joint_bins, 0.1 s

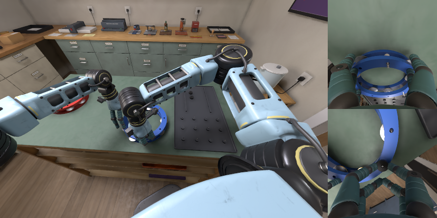R joints 102 30 -104 120 -85 78 68, 355 -52 55, 1 0 -100, -93 -36 -1, 17, tips 18 -16 131, 19 17 131, -19 5 127, -19 -5 127. L joints 95 9 -103 64 -68 78 14, 517 -13 47, -13 -17 -98, 79 -61 1, 112, tips 19 66 131, 19 -66 131, -19 -66 131, -19 66 132. Torso joints 680. Base. Head -26 49. Camera 121 -34 497, 59 -29 -76, -44 -90 0

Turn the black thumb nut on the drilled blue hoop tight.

128 127 128 127 128 128 144 4 128 128 128 127 128 127 128 128 128 128 128 128 128 128 128 128 128 128 128 255 128 128 128 128 128 128 128 128 128 128 128 128 128 128 128 128 128 128
